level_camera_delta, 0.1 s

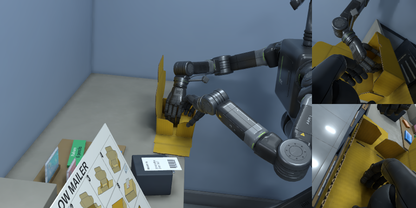R 149 664 1517, 1 100 4, -26 4 -97, 44, tips 15 16 125, 21 75 124, 4 75 124, -12 78 121, -27 80 109. L 173 576 1331, -38 86 33, -3 34 -94, 44, tips 15 -17 124, 21 -76 125, 4 -76 125, -12 -77 122, -28 -79 110. Base. Camera 1502, 3 37 93, 100 -8 0

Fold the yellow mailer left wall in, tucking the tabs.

R501511503502500499503t500500500i500504502m500502501r500500500l500500500 L513499478514498476502t500500500i500499500m500498500r500500500l500499500 B500500500
